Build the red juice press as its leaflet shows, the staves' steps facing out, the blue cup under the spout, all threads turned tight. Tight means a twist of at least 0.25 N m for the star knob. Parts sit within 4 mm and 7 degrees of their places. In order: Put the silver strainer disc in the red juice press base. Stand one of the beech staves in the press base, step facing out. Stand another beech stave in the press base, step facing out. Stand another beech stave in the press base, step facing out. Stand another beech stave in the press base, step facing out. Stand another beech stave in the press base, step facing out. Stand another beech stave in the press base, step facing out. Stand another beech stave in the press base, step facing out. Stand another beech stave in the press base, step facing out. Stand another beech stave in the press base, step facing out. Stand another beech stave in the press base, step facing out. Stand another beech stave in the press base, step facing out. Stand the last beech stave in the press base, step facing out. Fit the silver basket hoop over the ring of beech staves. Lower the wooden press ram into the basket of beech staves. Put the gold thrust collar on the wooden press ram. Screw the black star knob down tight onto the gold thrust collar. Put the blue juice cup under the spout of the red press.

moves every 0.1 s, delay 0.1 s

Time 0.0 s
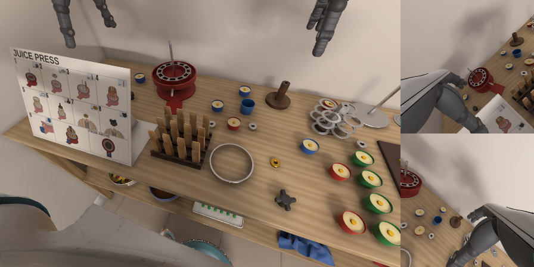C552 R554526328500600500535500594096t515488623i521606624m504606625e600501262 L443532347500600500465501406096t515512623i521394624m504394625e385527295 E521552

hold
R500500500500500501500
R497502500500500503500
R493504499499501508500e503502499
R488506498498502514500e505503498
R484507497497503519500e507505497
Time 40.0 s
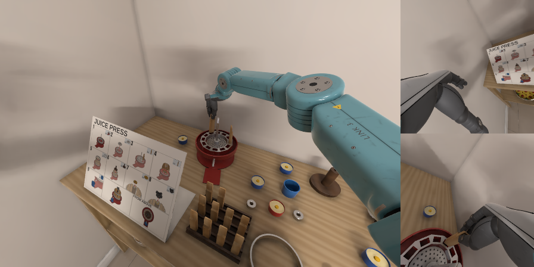C538 R515592408500600500467500594004t515536624i521554625m504555625e559535323 L379538282500600501534501406096t515512623i521394624m504394625e370541211 E480537

R499504500
R500506500
R501507500
R500506500
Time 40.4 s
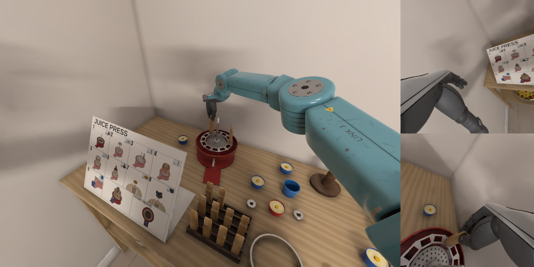C538 R515594408502600498469502595004t515536624i521554625m504555625e556536323 L379538282500600501534501406096t515512623i521394624m504394625e370541211 E480537

R500505500
R500505500
R500506500t500505499i500496499m500498500
R500506500t500501500i500499500m500499500
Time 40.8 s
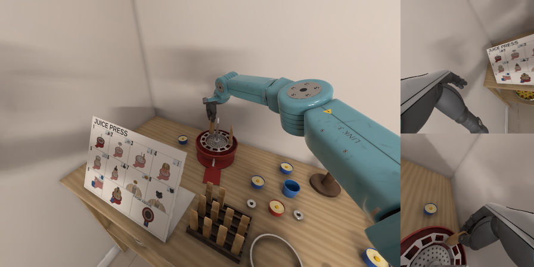C538 R515597408502600498469502595004t515536624i521554625m504555625e556537323 L379538282500600501534501406096t515512623i521394624m504394625e370541211 E480537

R500505500t500499500i500501500m500501500
R500503500t500499500i500502500m500502500
Rt500498500i500502500m500503500
Rt500497500i500503500m500503500
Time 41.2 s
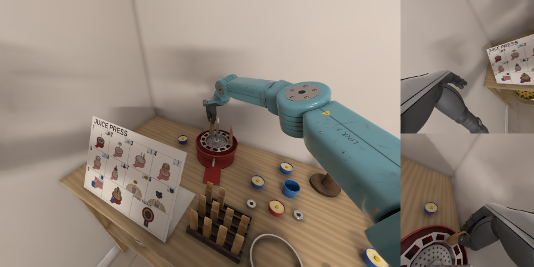C538 R515599408502600498469502595007t515534625i521556625m504557625e556539323 L379538282500600501534501406096t515512623i521394624m504394625e370541211 E480537

Rt500496500i500506500m500506500
Rt500498500i500506500
Rt500499500
hold
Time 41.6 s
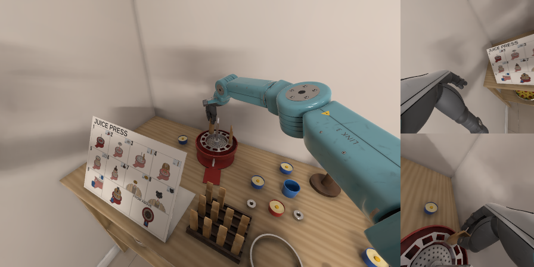C538 R515599408502600498469502595016t515531625i521562625m504562625e556539323 L379538282500600501534501406096t515512623i521394624m504394625e370541211 E480537

hold
hold
hold
hold
hold
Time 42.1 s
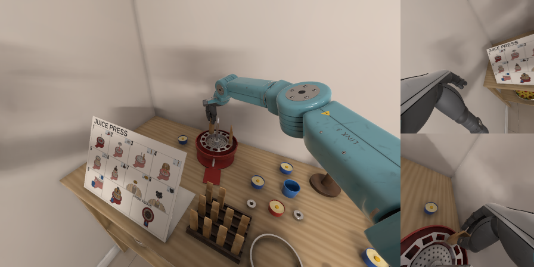C538 R515599408502600498469502595017t515531625i521563625m504563625e556539323 L379538282500600501534501406096t515512623i521394624m504394625e370541211 E480537

hold
R500499500
R500496500
R500489500
R500481500
R500465499500504500500
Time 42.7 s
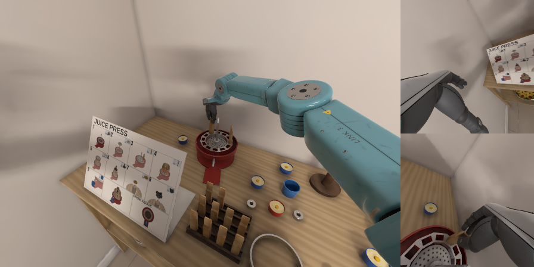C538 R515597408502600498469502595017t515531625i521563625m504563625e556537323 L379538282500600501534501406096t515512623i521394624m504394625e370541211 E480537

R500453496500508500500e504467496
R501463483500510500500
R502481470500510500500
R503491463500510500500e534475491
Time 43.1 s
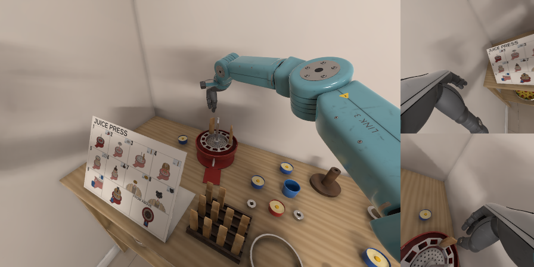C538 R515581405501600498478502598017t515531625i521563625m504563625e560525322 L379537282500600501534501406096t515512623i521394624m504394625e370541211 E480537

R503495453500512501500e535482491
R502498443500513501500e535485489
R502499436500514500500e529485488
R503501435499514500500e521486489
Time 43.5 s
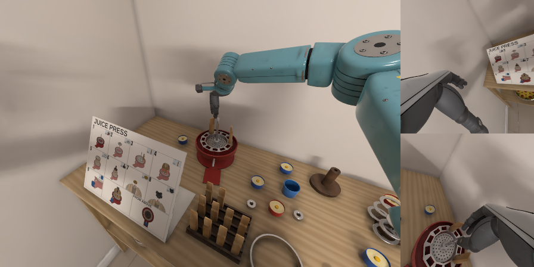C538 R516578386501600499495501600017t515531625i521563625m504563625e575516317 L379538282500600501534501406096t515512623i521394624m504394625e370541211 E480537

R503504435499515500500e514488491
R503509436499515500500e507491494
R503518438499515500500e498495498
R503527441499515500500e490500503
